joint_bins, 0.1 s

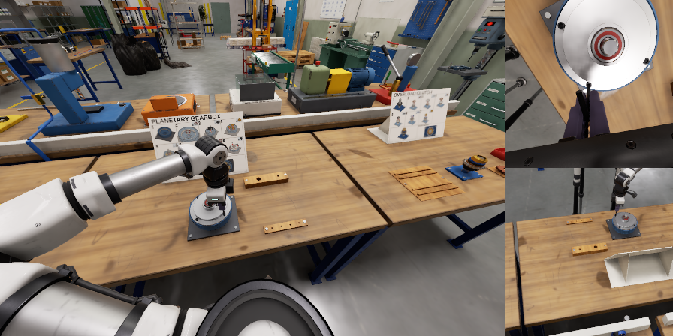R joints -94 107 86 130 74 81 -135, 560 164 133, 0 0 -100, 99 17 0, 5. Torso joints 690. Base. Camera 252 13 607, 72 12 -68, 16 -99 0

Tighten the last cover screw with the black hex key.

128 124 126 128 130 132 172 0 128 128 128 128
